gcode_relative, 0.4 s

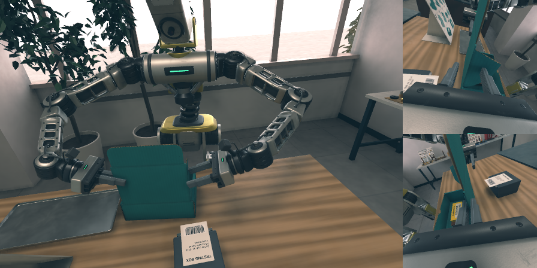R 473 -159 179, -4 94 -33, 100 3 -2, 6. L 467 54 179, 0 -94 -34, -100 0 2, 50. Base. Camera 943 115 584, -88 -5 -48, -2 100 -6

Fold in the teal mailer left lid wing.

T1 G91 G1 X0.0 Y0.0 Z0.0 A0.0 B0.0 C0.0 S1.1
T2 G91 G1 X11.8 Y-37.0 Z-0.9 A0.0 B-0.1 C-0.3 S10.0
